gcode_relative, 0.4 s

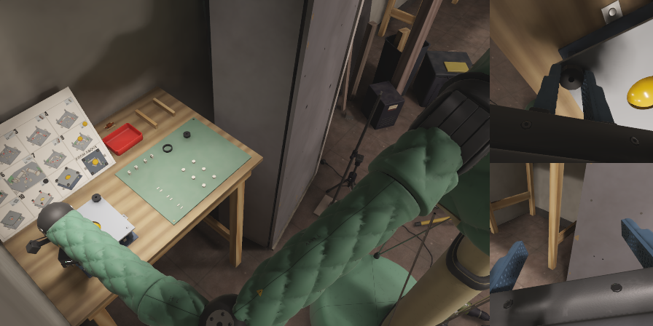R 243 -120 693, 80 58 -14, 59 -73 34, 110. L 623 856 940, -1 0 -100, 82 -58 0, 25. Base. Camera -17 894 1983, 44 -45 -78, -69 -72 3

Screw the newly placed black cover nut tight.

T2 G91 G1 X0.0 Y0.1 Z-0.3 A0.0 B-0.1 C3.0 S40.0
